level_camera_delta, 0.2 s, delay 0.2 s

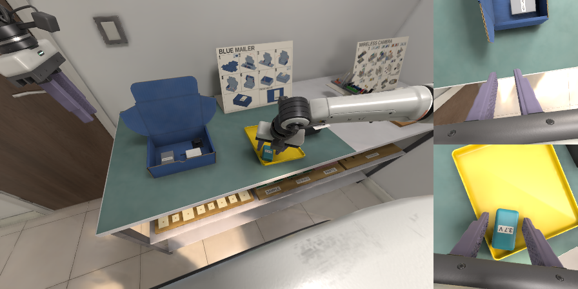R 205 443 365, 11 93 36, 96 0 -29, 60. L -372 255 342, 14 99 3, 30 -1 -95, 30. Base. Head -17 49. Camera 1324, 0 75 66, 100 0 0

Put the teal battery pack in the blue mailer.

R500505499500500500474 L500500500 B500500500 E500500
